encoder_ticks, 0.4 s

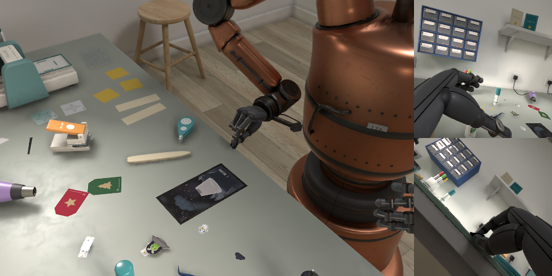R joints 67 93 14 122 -62 -98 -57, 386 -209 5, 82 -9 -57, 57 -7 82, 0, tips 14 39 102, 14 48 104, 6 37 53, -9 36 47. L joints 38 57 15 95 86 57 -102, 555 156 191, 10 -94 -33, -93 3 -36, 81, tips 13 10 103, 18 -89 104, 3 -89 105, -11 -90 102. Torso joints 202. Camera 1056 185 643, -63 -45 -63, -58 81 0
2808,3105,2210,3431,1344,929,1401,0,14,39,102,14,48,104,6,37,53,-9,36,47,2480,2696,2220,3129,3022,2699,890,81,13,10,103,18,-89,104,3,-89,105,-11,-90,102,202

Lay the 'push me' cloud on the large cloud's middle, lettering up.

2805,3075,2223,3480,1356,922,1379,0,15,45,100,15,42,101,6,37,53,-9,36,47,2480,2696,2220,3129,3022,2699,890,81,13,10,103,18,-89,104,3,-89,105,-11,-90,102,202
